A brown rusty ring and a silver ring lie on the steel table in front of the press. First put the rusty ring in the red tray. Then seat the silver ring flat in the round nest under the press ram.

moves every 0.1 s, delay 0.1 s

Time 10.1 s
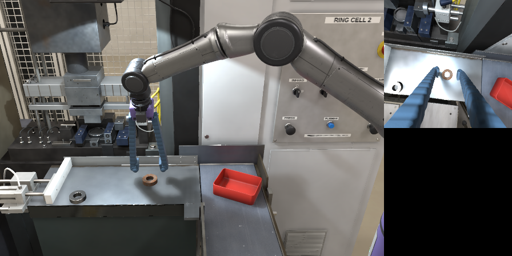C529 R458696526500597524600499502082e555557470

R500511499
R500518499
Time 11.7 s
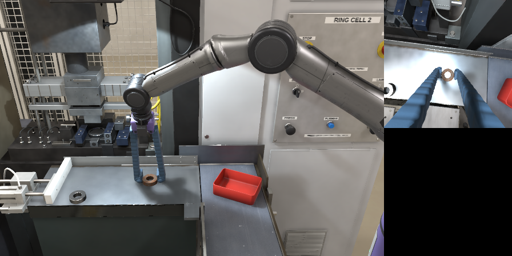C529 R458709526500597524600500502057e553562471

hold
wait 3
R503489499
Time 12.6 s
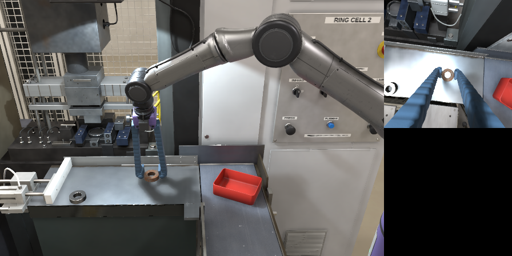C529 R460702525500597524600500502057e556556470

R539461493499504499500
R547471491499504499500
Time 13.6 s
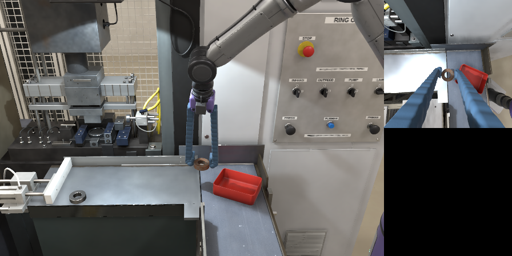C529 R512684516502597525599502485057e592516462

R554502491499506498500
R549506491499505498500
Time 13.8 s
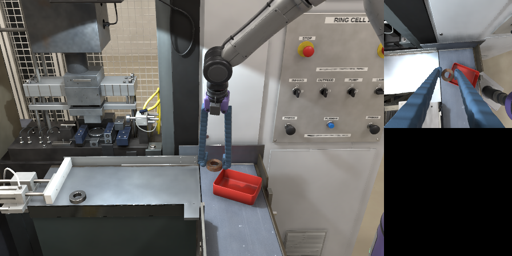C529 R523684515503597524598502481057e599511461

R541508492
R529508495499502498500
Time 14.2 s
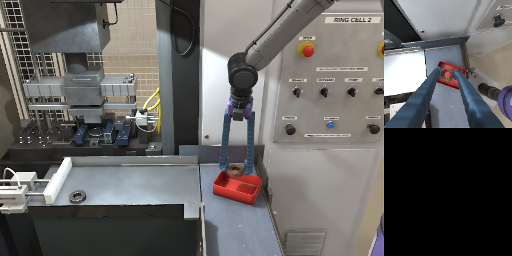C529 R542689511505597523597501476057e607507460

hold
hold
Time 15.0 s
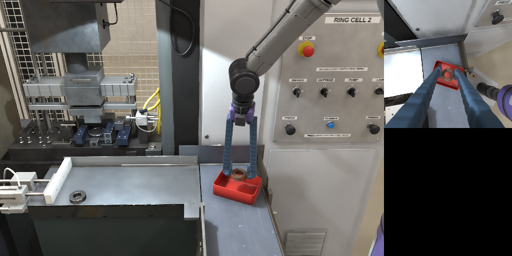C529 R543693511506597523597500474057e604509460

R501525499
R502519499
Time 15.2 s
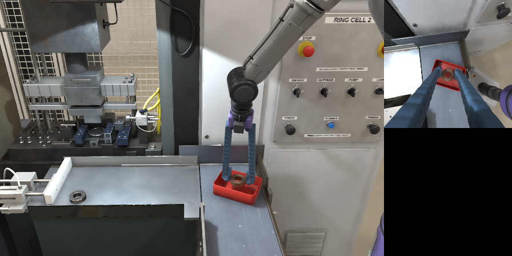C529 R543700510507597523597500474057e599512462

R501512499
R500510500500500500515
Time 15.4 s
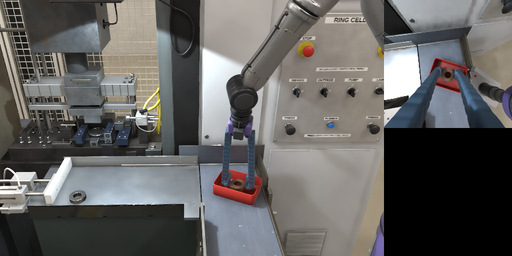C529 R543706510506597523597500474057e595515463

R500505500500500500513
hold
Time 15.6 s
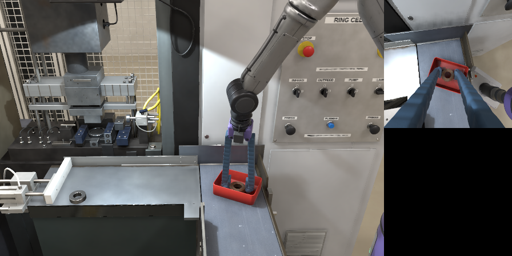C529 R543708510506597523597500474058e594515464

hold
R501499499
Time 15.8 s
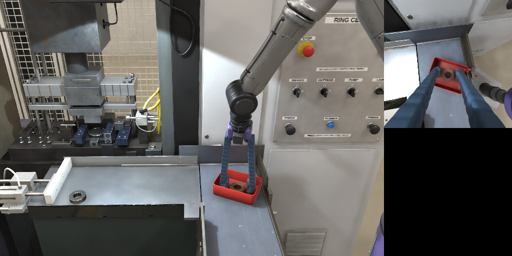C529 R543708510506597523597500474070e594515464

hold
hold
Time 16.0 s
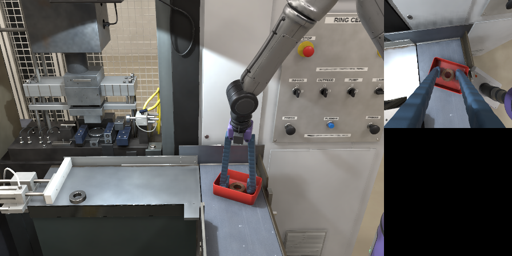C529 R543708510506597523597500474070e594515464

hold
R501489500
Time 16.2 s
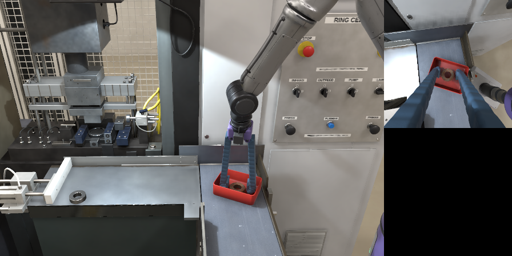C529 R543708510506597523597500474070e594515464

R501477500
R499464499
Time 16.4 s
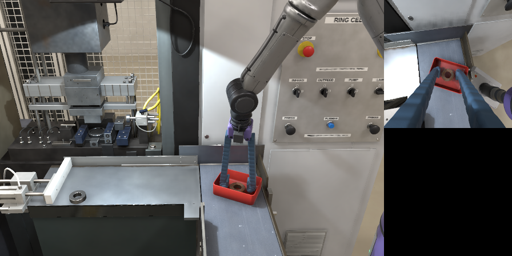C529 R543704510506597523597500474070e597513463

R495457499
R484456498
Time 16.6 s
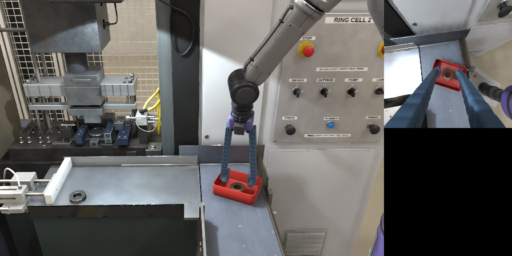C529 R542697510506597524597501474070e600511462

R472459497
R460469495502499499500
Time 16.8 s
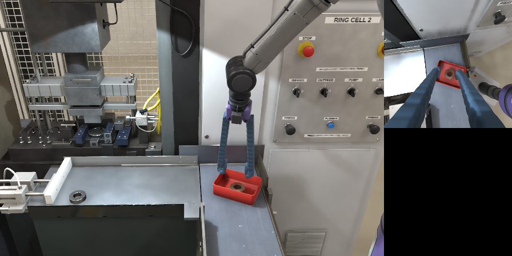C529 R538688510505597523597501474070e604508459

R452479494505496500500
R449491493509493501500
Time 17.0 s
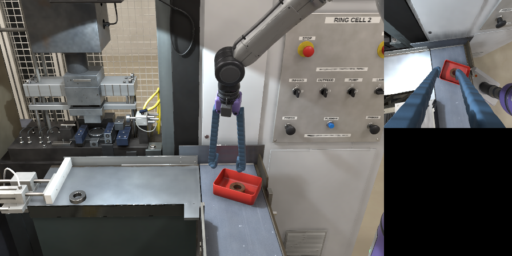C529 R526681509506596527597501477070e601510456

R447498493512491502503
R446502493512491503503
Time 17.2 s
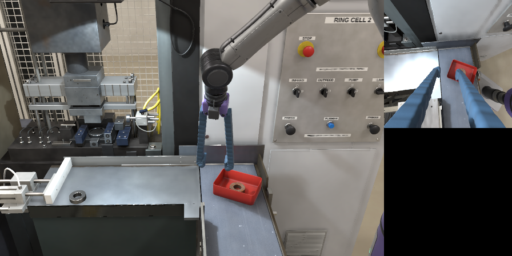C529 R515681507503594535599503483072e594513452

R445503493512491503500
R446504494512490503500
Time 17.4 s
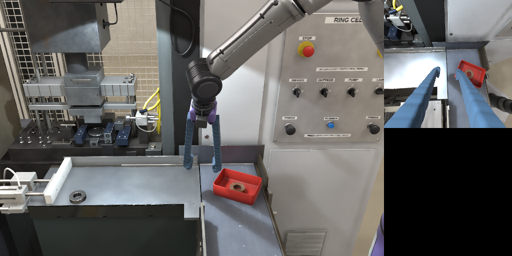C529 R503681506500591542599505490073e587518448

R446504493512490504500
R446503493513490504500
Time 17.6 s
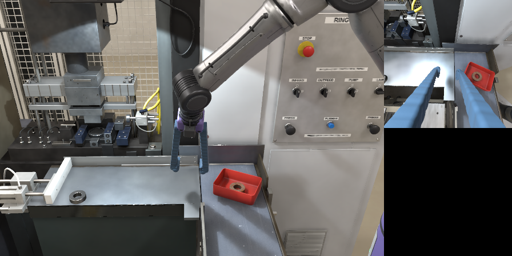C529 R491683504496587550600506497073e580523443

R446503493513490504500
R445504492512490504500
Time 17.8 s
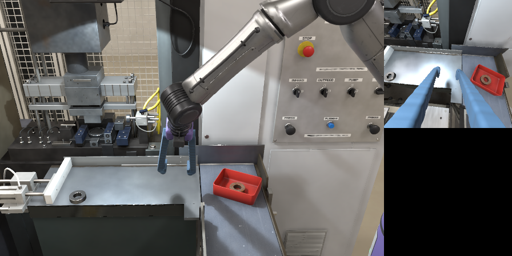C529 R482683503493583555600507503073e577525441

R446504493512490504500
R447503493512490503500
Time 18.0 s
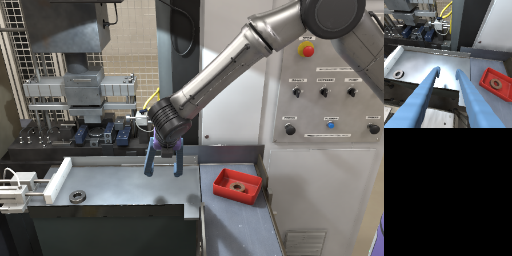C529 R468684502486577563599508511073e567535435

R445503492513490503503
R445503493513490504500
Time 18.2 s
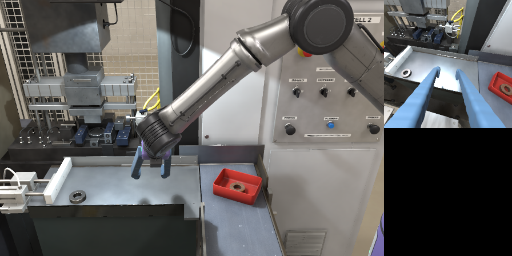C529 R458685500483573567598508517075e564539433

R446504493513489504500
R446504493513489504500
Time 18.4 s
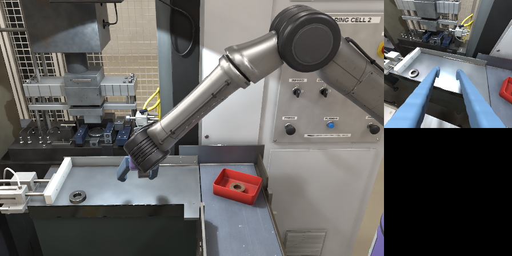C529 R444686498476565572596507526076e555551427

R446504493512489504500
R446506492512489504500
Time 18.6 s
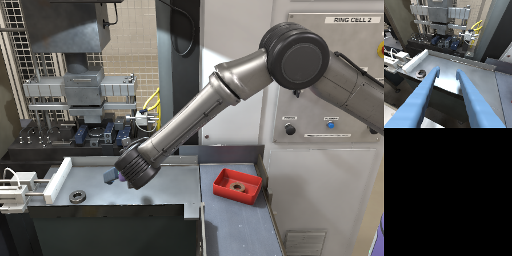C529 R435687497472560575595506531076e552555425

R447508493513489504503
R446511493512490504503
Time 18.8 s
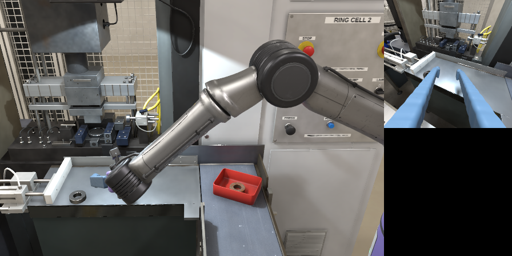C529 R421689496465551578592504539079e545569421

R448513492510491503500
R454514493509491503500
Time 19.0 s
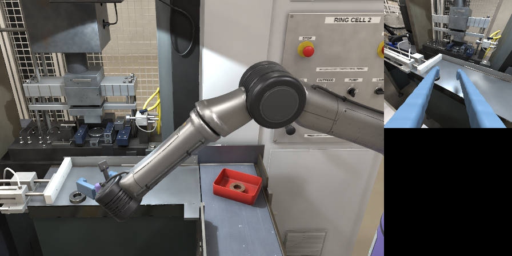C529 R412692494461547579590502543079e542575420

R461514494508492503500
R472510496506494503500
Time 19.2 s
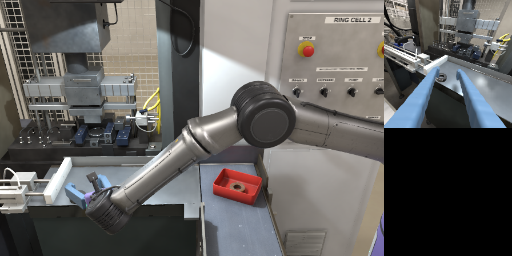C529 R403695493457543580588500547079e538586418

R481506498504495503500
R491502499
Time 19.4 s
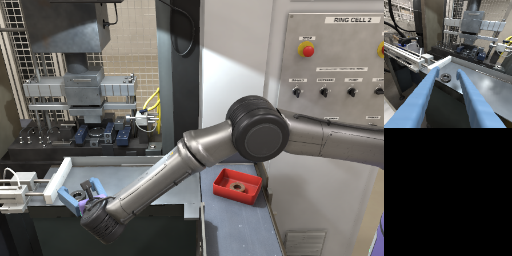C529 R397697492455539580587500549079e536594418

R498501500501498501500
hold
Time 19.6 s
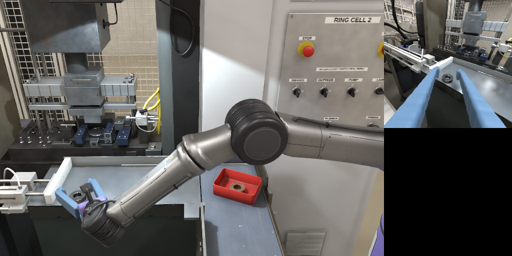C529 R396698492453538580586500551079e535597418

hold
hold
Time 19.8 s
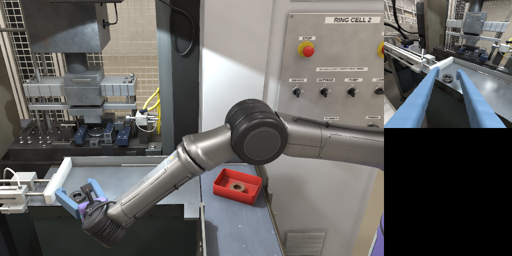C529 R396698492453538580586500551079e535597418

hold
R498505505
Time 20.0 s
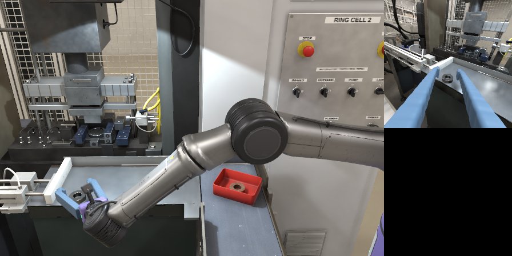C529 R396698492452538580586500551079e535596418

R497511510
R496515510
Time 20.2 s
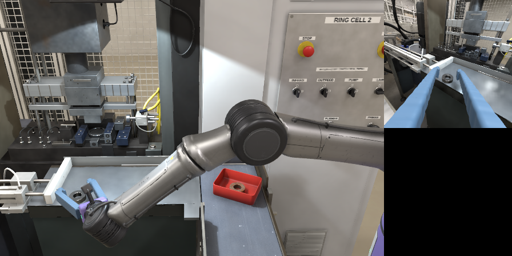C529 R395700494453538580586500551079e535598418

R497514507
R498513504
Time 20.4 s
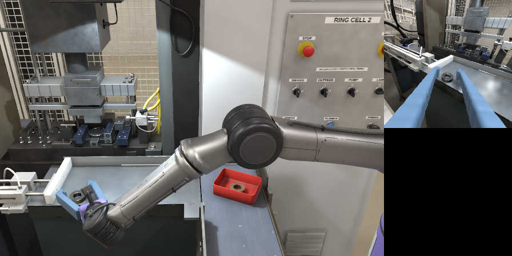C529 R394704496453538580586500551079e533603420

R499510503
R500505501
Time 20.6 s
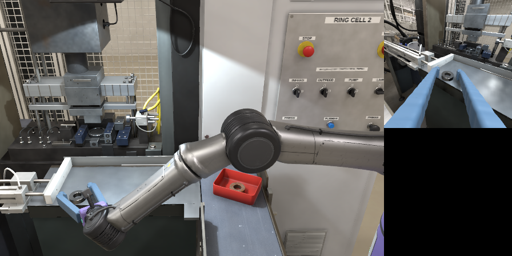C529 R394707497453538580586500551079e533605421

hold
hold
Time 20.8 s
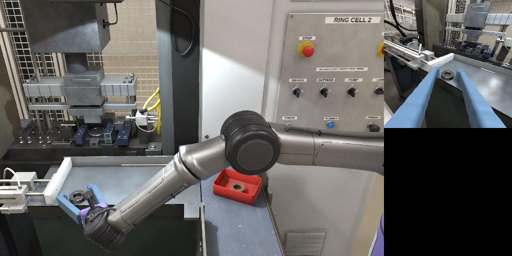C529 R394707497453537580586500551079e533606421

R500499499500500500490
R500499499500500500490
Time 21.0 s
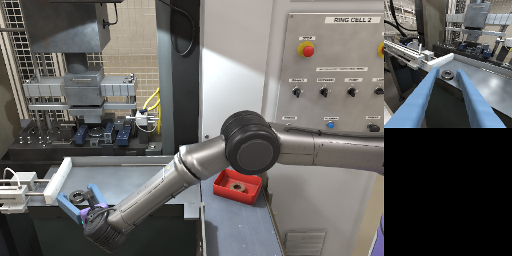C529 R394707497453537580586500551079e533606421

R501499500500499500490
R501499500500500500460
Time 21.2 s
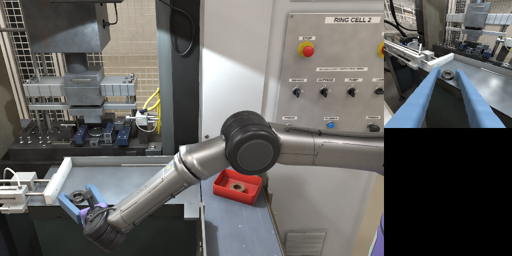C529 R393707497453538580586500551069e533606421

R501499500500500500490
R500499499500500500460
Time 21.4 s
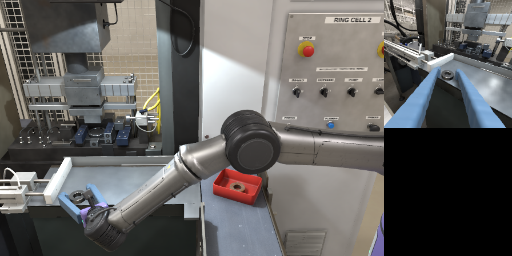C529 R394707497453538580586500551069e533605421

R500499500500500500460
R500499500500500500460
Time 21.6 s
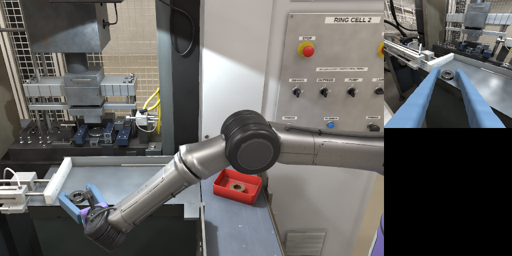C529 R394707497452538579586500551067e533605421

R501499500500500500490
R501499500501500500490
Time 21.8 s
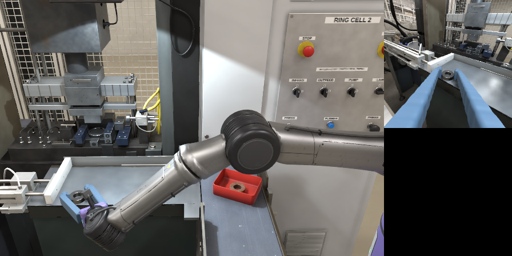C529 R393707497453538579586500551057e533605421

R501499500501500500490
R501499500500500500490
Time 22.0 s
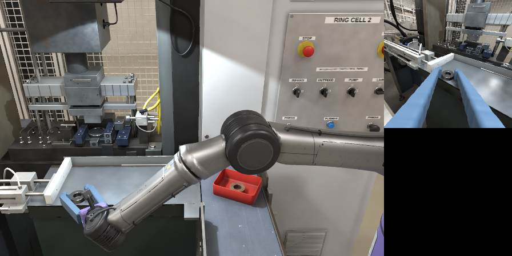C529 R393707497453538580586500551057e533605421

hold
hold
hold
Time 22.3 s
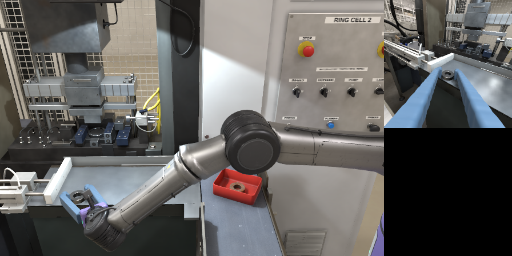C529 R393707497452538579586500551057e533605421

hold
R501491502501499499500
R501481505503499498500
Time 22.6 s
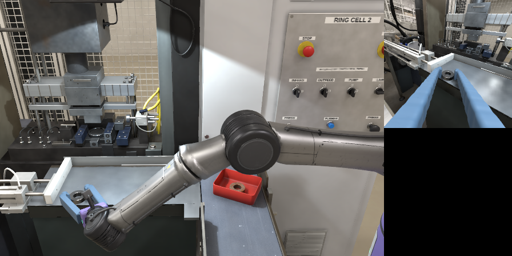C529 R393707497452538579586500551057e533605421

R500467508504499498500
R500459511504499497500
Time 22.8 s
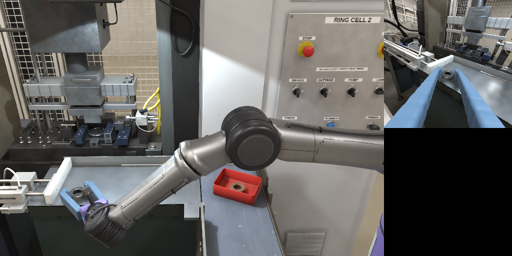C529 R393703499452537580585497552057e533603421

R501457518505499496500
R501460525506498495500
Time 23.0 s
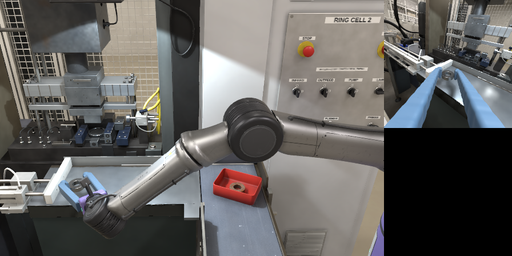C529 R393694501452535580584493553057e534598422

R499468531508497494500
R499474537510496493500
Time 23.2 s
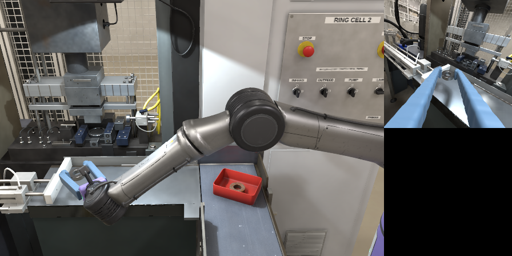C529 R393686508452534581583487555057e535593425

R499481542511496493500
R499486543510497493500
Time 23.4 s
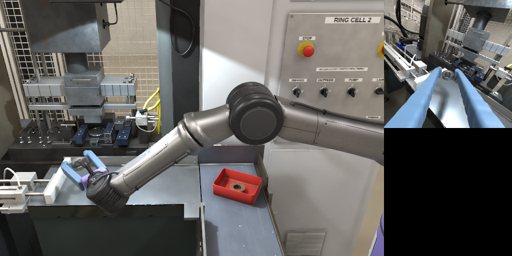C529 R393682516451530582580478556057e536591430

R499489543510497493500
R499489543510496493500
